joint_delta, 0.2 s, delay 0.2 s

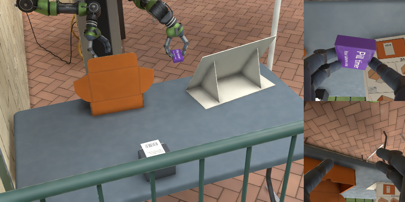R joints -81 -27 110 -44 -98 -36, 230 -25 870, 35 26 -90, -59 81 0, 69, tips 0 -43 145, 12 43 147, -12 42 146. L joints 8 -11 108 -38 -77 -92, 458 335 922, 29 0 -96, 4 100 1, 44, tips 0 31 145, 12 -32 147, -12 -28 146. Torso joints 758. Base. Camera 2191 -147 1876, -81 16 -57, 23 97 -5

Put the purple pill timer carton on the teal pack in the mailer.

R500502486501509508501t500499500i500500500m500500500 L499500489498509508485t500488497i500514496m500505499 T467 B500500500
